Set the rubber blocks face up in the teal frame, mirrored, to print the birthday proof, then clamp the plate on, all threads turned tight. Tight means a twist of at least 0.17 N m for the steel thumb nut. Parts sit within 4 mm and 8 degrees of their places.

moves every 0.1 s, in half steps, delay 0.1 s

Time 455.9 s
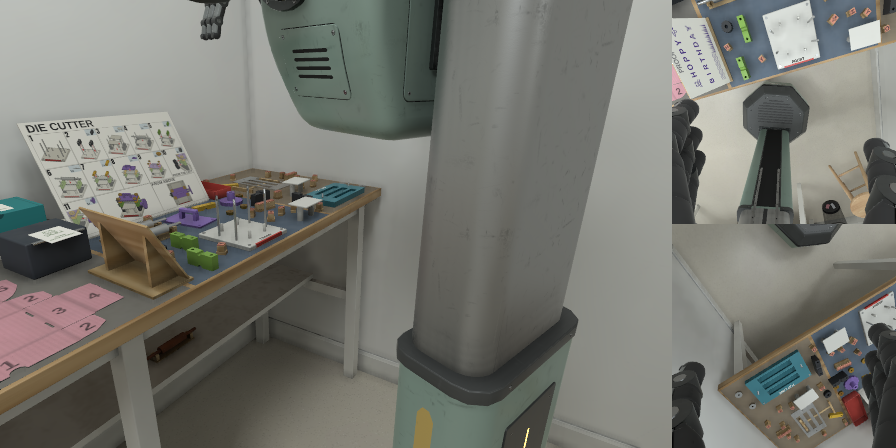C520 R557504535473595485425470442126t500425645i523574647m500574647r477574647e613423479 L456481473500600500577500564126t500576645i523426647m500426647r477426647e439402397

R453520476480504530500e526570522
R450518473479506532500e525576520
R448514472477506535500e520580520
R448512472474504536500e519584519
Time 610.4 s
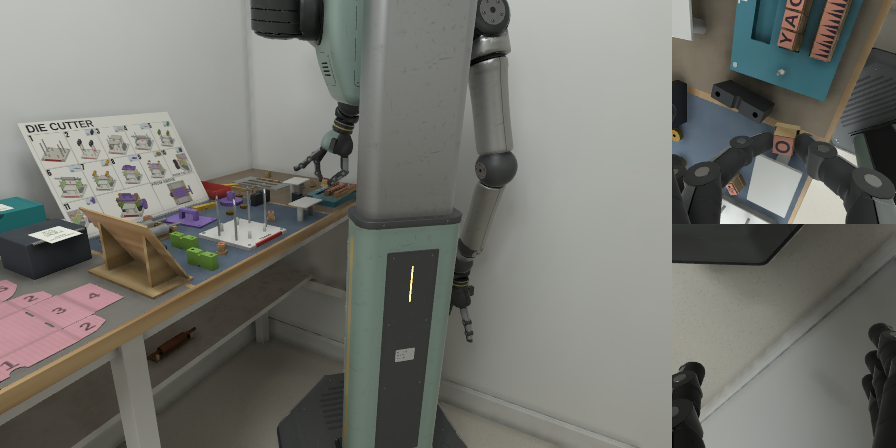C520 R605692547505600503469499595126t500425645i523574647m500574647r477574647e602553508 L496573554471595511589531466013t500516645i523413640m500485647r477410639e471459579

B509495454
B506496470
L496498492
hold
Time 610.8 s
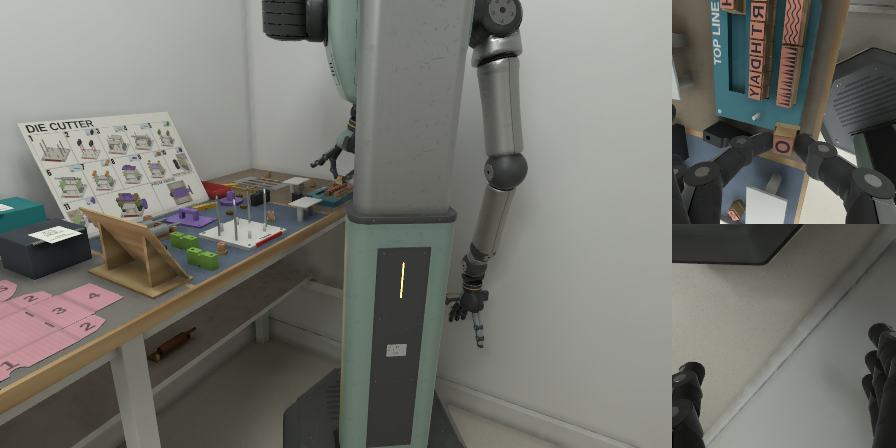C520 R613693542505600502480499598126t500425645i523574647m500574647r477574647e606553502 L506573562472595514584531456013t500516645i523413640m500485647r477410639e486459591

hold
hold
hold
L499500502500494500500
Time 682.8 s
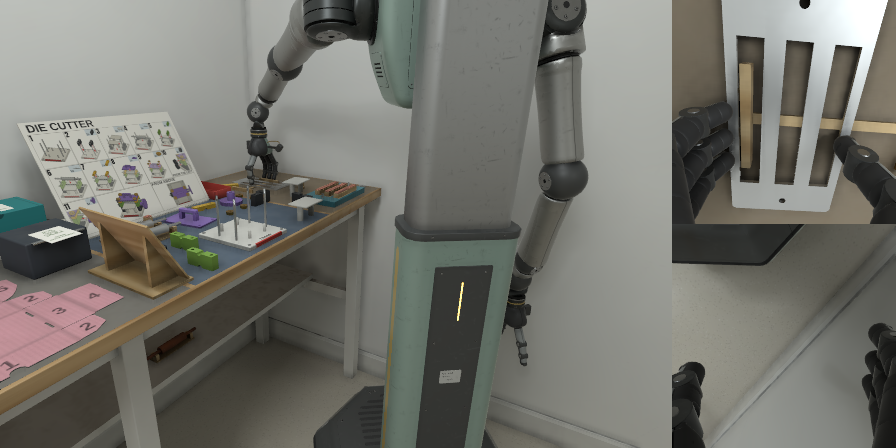C520 R638693521506600502479499598126t500425645i523574647m500574647r477574647e631553481 L433589626500600500450500413082t500550645i523451647m500451647r477451646e465492561

Lm500498500
hold
hold
hold
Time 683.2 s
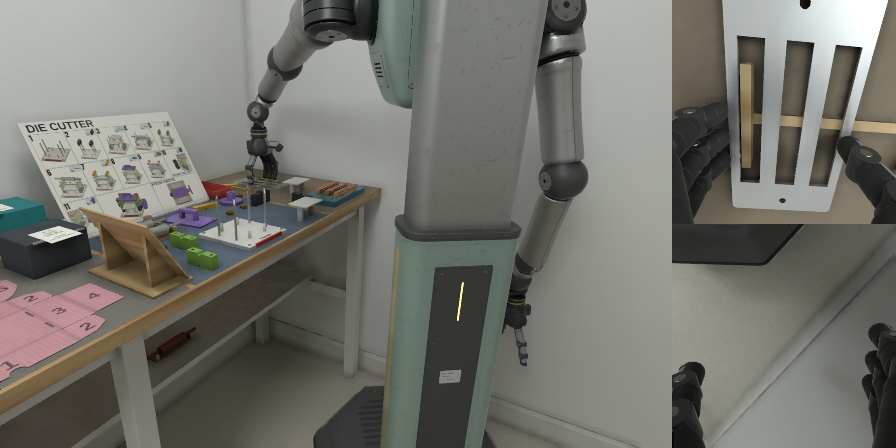C520 R638693521506600502479499598126t500425645i523574647m500574647r477574647e631553481 L433589626500600500450500413087t500553645i523448647m500448647r477448646e466492561

hold
L501494496
L501490496
L504484495
L505482494e478480496
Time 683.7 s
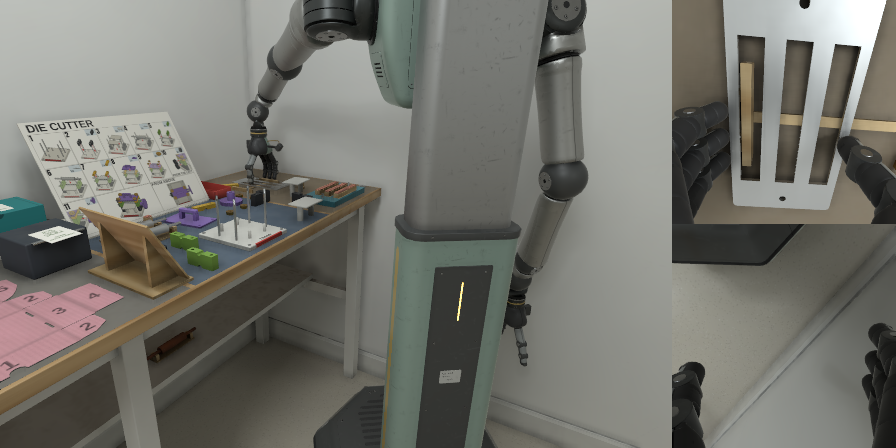C520 R638693521506600502479499598126t500425645i523574647m500574647r477574647e631553481 L433588626500600500450500413088t500553645i523448647m500448647r477448646e465492561

L512482487e445468484
L519482477e424466472
L527478473500502500500
L531480471
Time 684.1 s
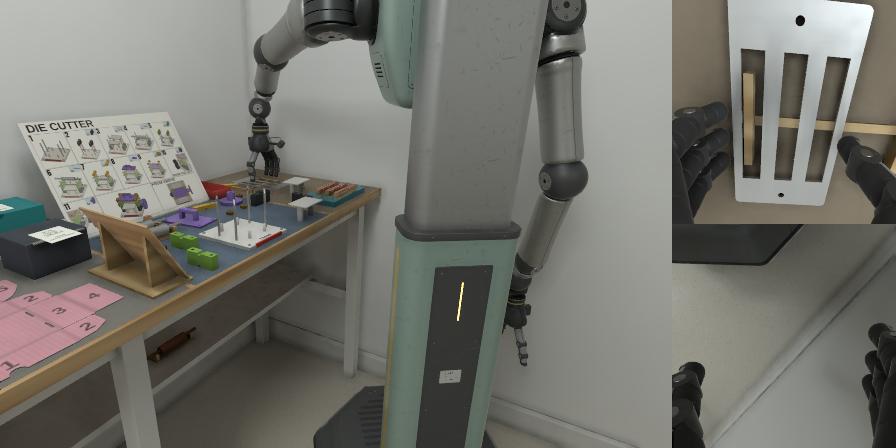C520 R638693521506600502479499598126t500425645i523574647m500574647r477574647e631553481 L436586624500600500451500413088t500553645i523448647m500448647r477448646e454486557

L529484477
L521490485
L511494491
hold
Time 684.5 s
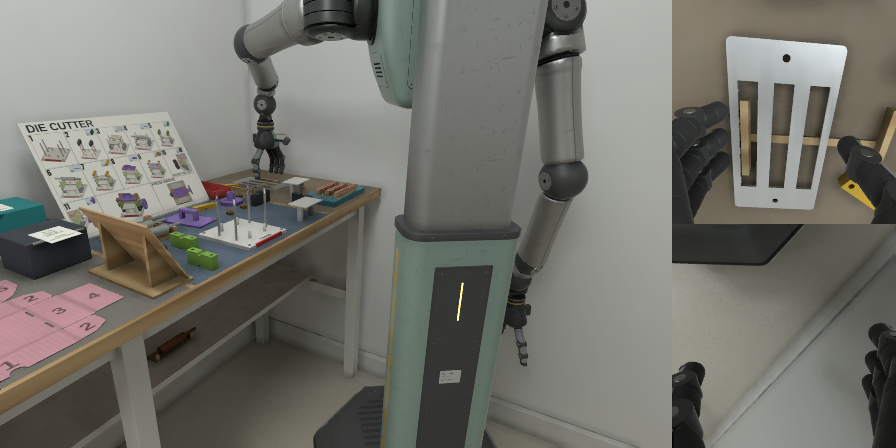C520 R637693521506600502479499598126t500425645i523574647m500574647r477574647e631553481 L441583619500600500450500413088t500553645i523448647m500448647r477448646e445482551

hold
hold
B504501500
B514503500
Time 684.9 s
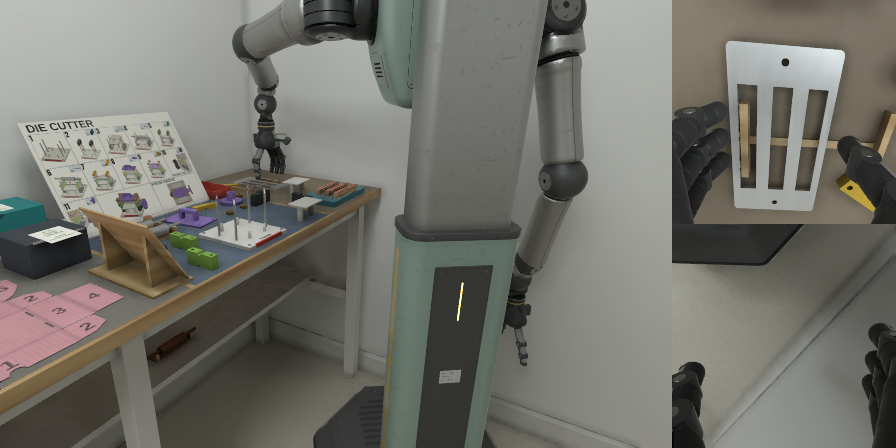C520 R637693521506600502479499598126t500425645i523574647m500574647r477574647e631553481 L441582619500600500450500413088t500553645i523448647m500448647r477448646e444482551

B526506499
B531507499
B525505499
hold
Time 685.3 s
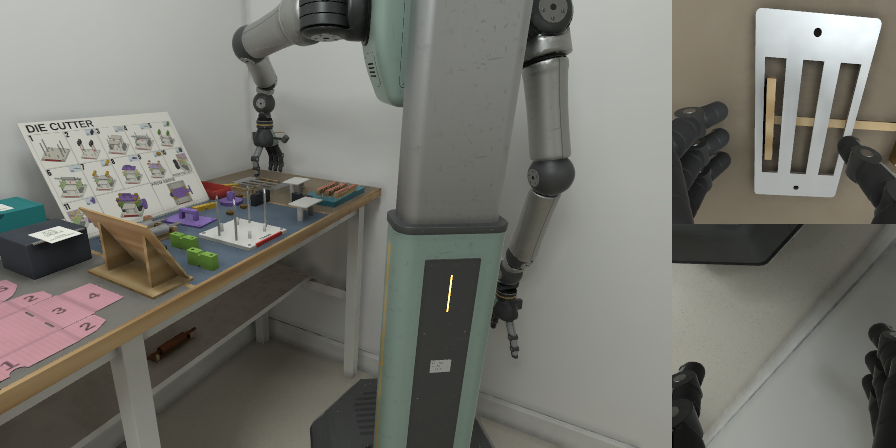C520 R634693531506600502479499598126t500425645i523574647m500574647r477574647e628553490 L438583630500600500450500414088t500554645i523448647m500448647r477448646e442482560

hold
hold
hold
hold
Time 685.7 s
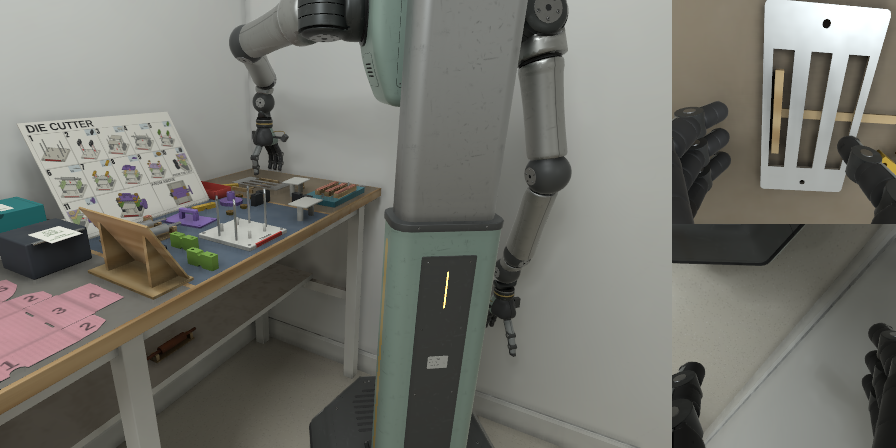C520 R634692531506600503479499598126t500425645i523574647m500574647r477574647e627553492 L438581629500600500450500414088t500554645i523448647m500448647r477448646e440481562

hold
hold
hold
hold
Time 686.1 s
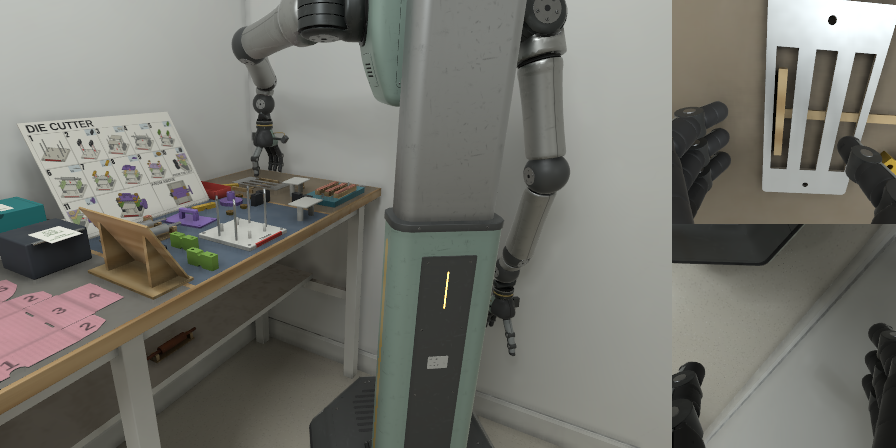C520 R634693532506600502479499598126t500425645i523574647m500574647r477574647e627553492 L438583631500600499450500414088t500554645i523448647m500448647r477448646e441482563

hold
Lt500501500i500499500r500499500
Lt500505501i500490500m500496501r500490500
Lt500512501i500473496m500489501r500474497
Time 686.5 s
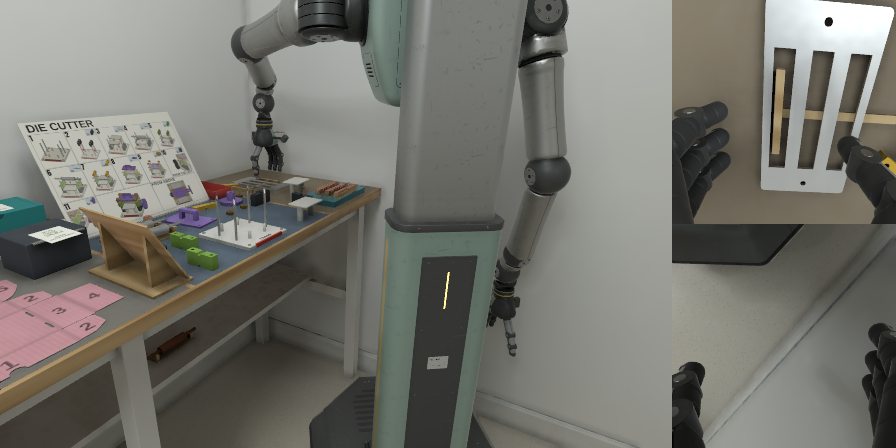C520 R634693532506600502479499598126t500425645i523574647m500574647r477574647e627553492 L438582630500600500450500414088t500554645i523448647m500448647r477447646e441482562

Lt500515501i500463491m500486501r500461490
Lt500519499i500465488m500487500r500463485
Lt500512499i500476488m500488499r500476488
Li500487491r500488492
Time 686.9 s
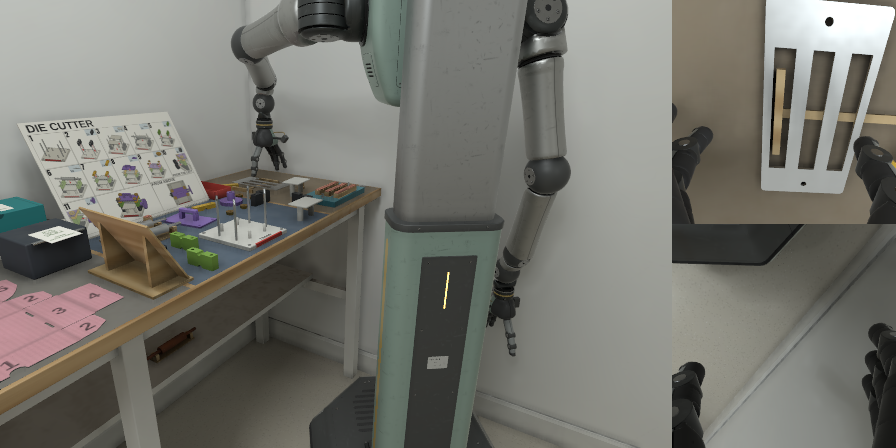C520 R634693532506600502479499598126t500425645i523574647m500574647r477574647e627553492 L438583630500600500450500414120t500571646i523408638m500432647r477408637e441482562

Lt500503499i500493494r500494496
Li500492493r500495496
Lt500499500i500493494m500502500
Lt500495500m500506500
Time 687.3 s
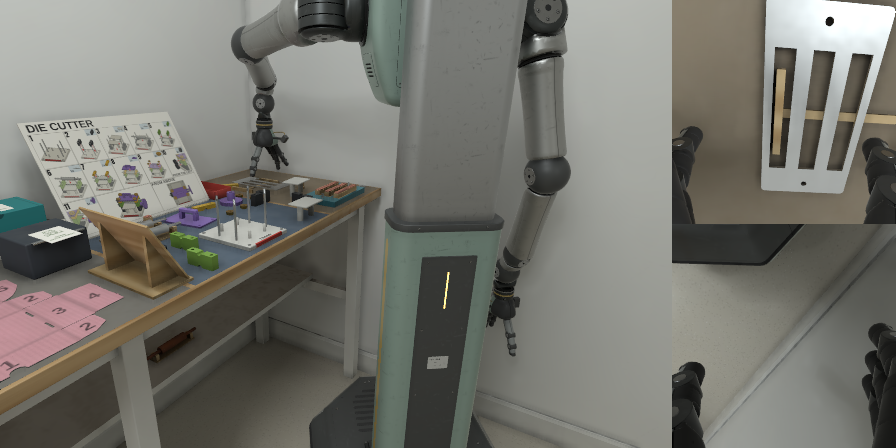C520 R634693532506600502479499598126t500425645i523574647m500574647r477574647e627553492 L438583630500600500450500414126t500575645i523400632m500426647r477398630e441482562

Lt500491500m500509500
Lt500489500m500510500
Lt500490500m500511500
Lt500492500m500511500
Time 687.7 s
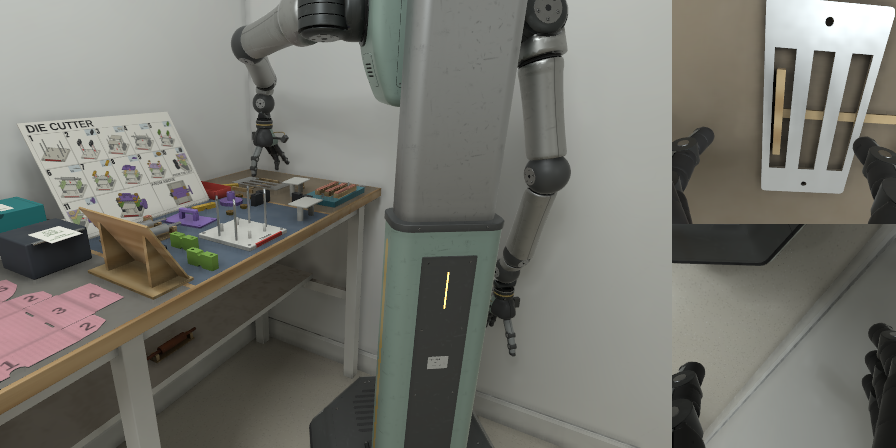C520 R634693532506600502479499598126t500425645i523574647m500574647r477574647e627553492 L438583630500600500450500414111t500565646i523397629m500437647r477397629e441482562

Lt500494499m500511499
Lt500494499m500504500
Lt500494499m500504500
Lt500496500
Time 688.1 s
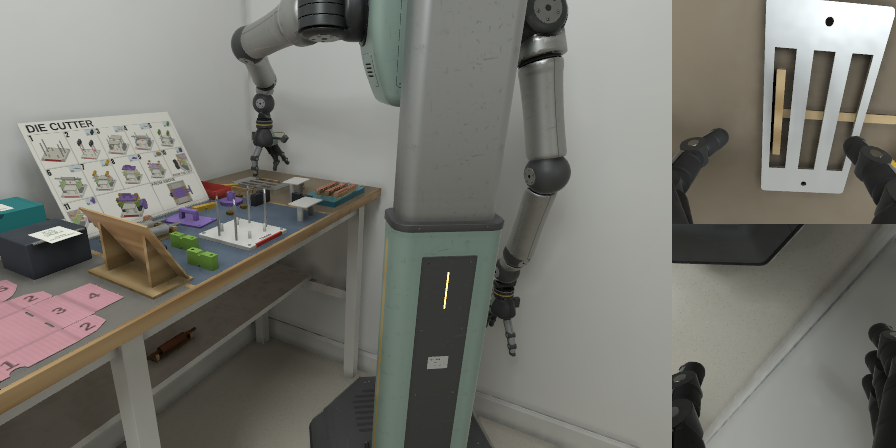C520 R634693532506600502479499598126t500425645i523574647m500574647r477574647e627553492 L438583630500600500450500414094t500559645i523397629m500447646r477397629e441482562

Lt500501500i500501501m500509500r500501501
Li500501500m500501500
Lt500498500
Lt500498500m500499500
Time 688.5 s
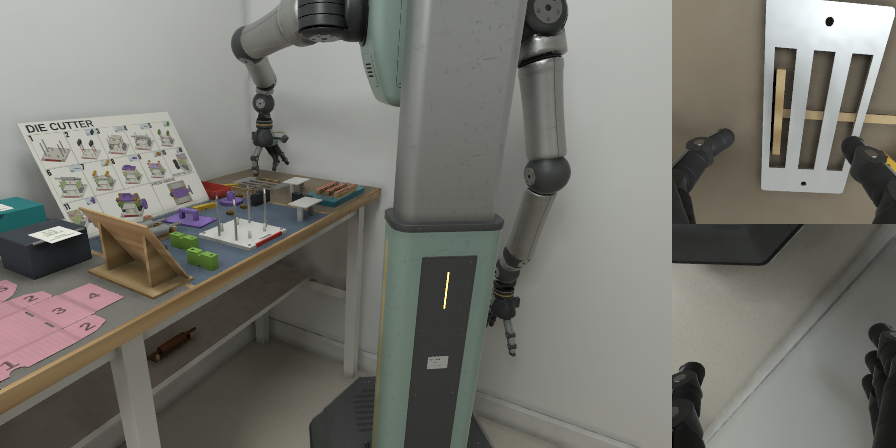C520 R634693532506600502479499598126t500425645i523574647m500574647r477574647e627553492 L438583630500600500450500414088t500557645i523399630m500451647r477398629e441482562

Lt500497500m500503500
Lt500495500m500507499r500500499
Lt500492500m500510494
Lt500489497i500495496m500511490
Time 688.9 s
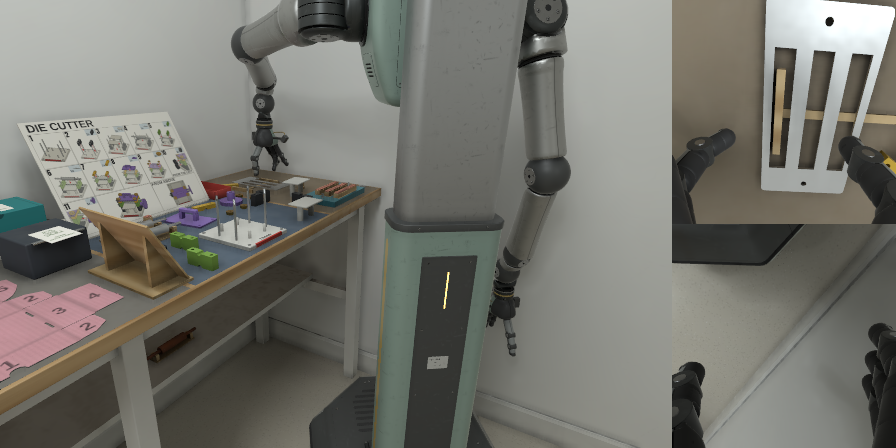C520 R634693532506600502479499598126t500425645i523574647m500574647r477574647e627553492 L438583630500600500450500414081t500554645i523402633m500454646r477399630e441482562

Lt500489494m500511486
Lt500491494m500509489
Lt500493492m500504493
Lt500492490m500502497
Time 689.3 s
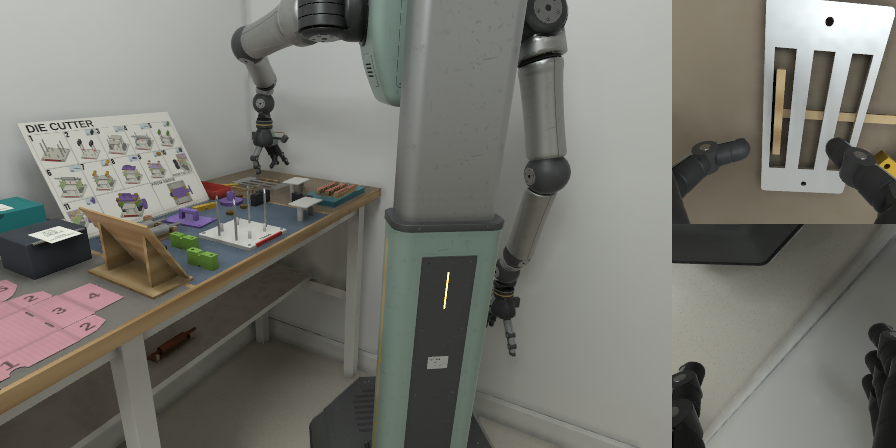C520 R634693532506600502479499598126t500425645i523574647m500574647r477574647e627553492 L438583630500600500450500414056t500542640i523399631m500468632r477402633e441482562

Lt500491489m500501499
Lt500495498i500500499m500504499r500496497
Lt500503502i500499499m500501500r500496496
Lt500502500r500496496
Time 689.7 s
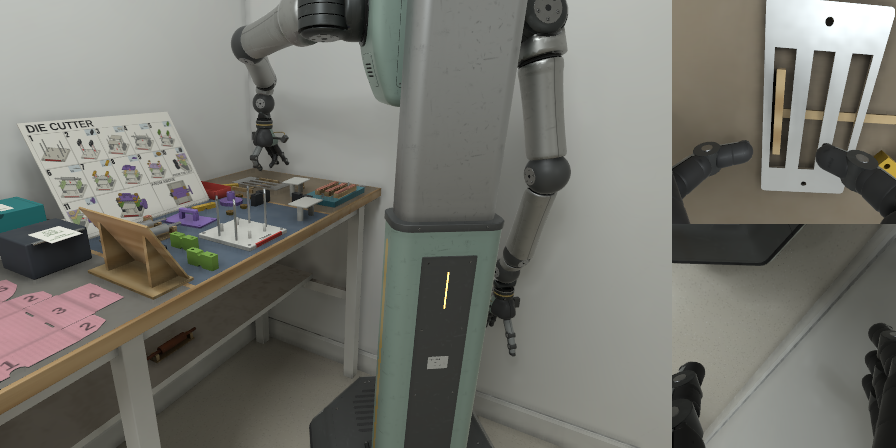C520 R634693532506600502479499598126t500425645i523574647m500574647r477574647e627553492 L438583630500600500450500414044t500533631i523399631m500471630r477401632e441482562

Lt500499497
Lt500498499i500498498m500504499r500499500
Lt500500499i500498498m500499500r500499499
L501502498t500499500m500501500
L500508500t500498498i500496497m500498500
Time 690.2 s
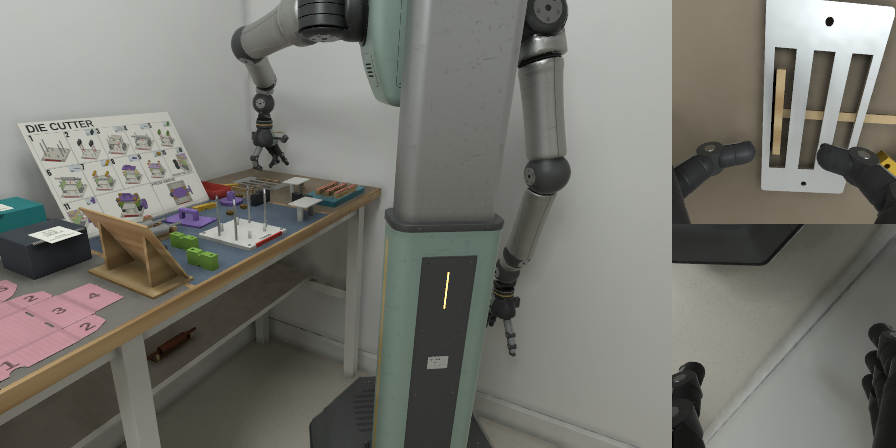C520 R634693532506600502479499598126t500425645i523574647m500574647r477574647e627553492 L438583630500600500450500414044t500534631i523400632m500472630r477398629e441482562

L501518498m500498500
L503524500i500497497
L501530498i500499499
L501534498
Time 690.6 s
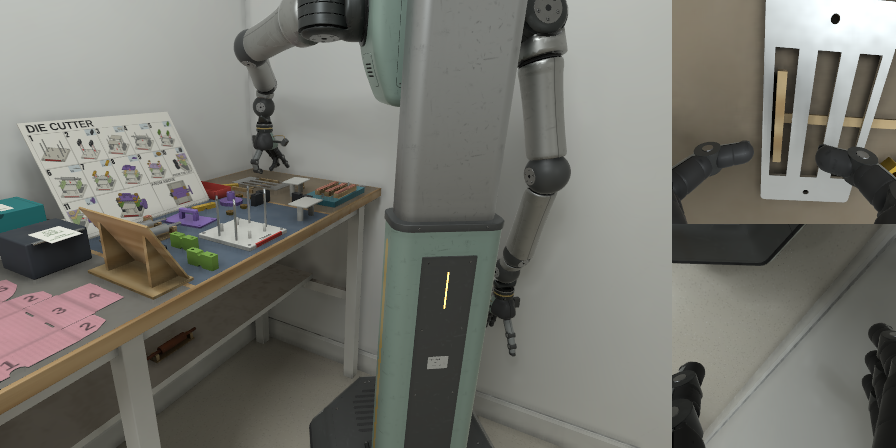C520 R634693532506600502479499598126t500425645i523574647m500574647r477574647e627553492 L438586631500600500450500414044t500532629i523397629m500470630r477397629e443484563

L501530498
L500522497
L502512497
L502506497
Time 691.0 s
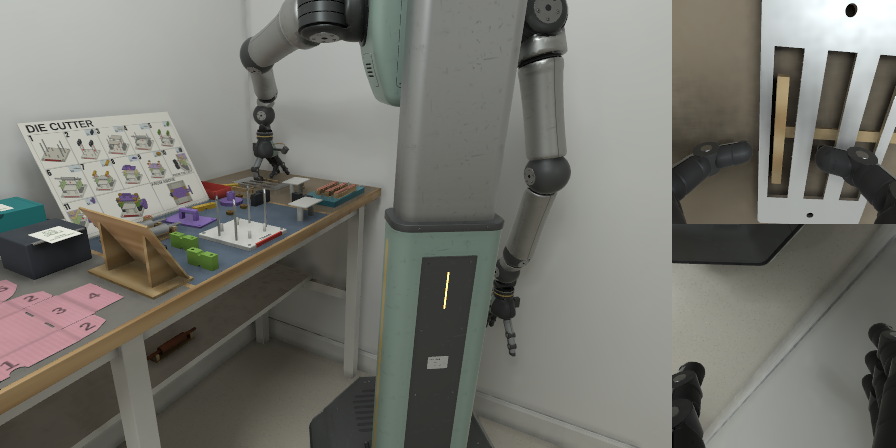C520 R634693532506600502479499598126t500425645i523574647m500574647r477574647e627553492 L438593631500600500450500414045t500532629i523397629m500470630r477397629e446489565

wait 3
L500498497
hold
L500500497
Lt500498500
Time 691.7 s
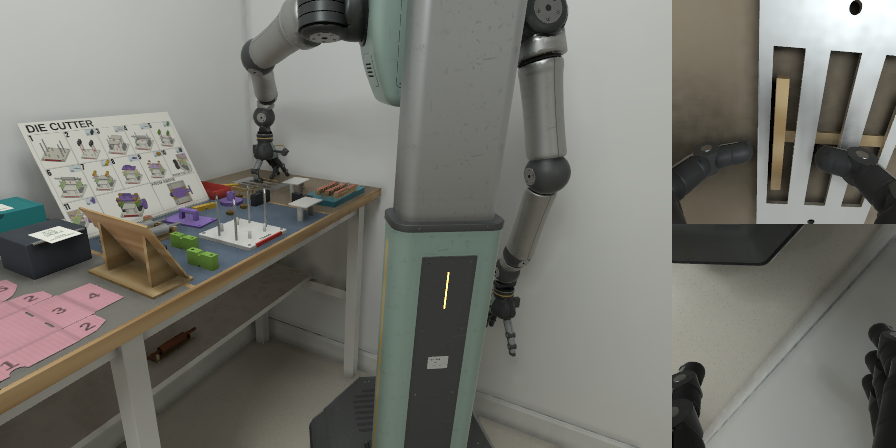C520 R634693532506600502479499598126t500425645i523574647m500574647r477574647e627553492 L438594631500600500450500414045t500532629i523397629m500470630r477397629e447489565

Lt500495500m500504500
Lt500494500m500507500
Lm500510500
Lt500496500m500505500
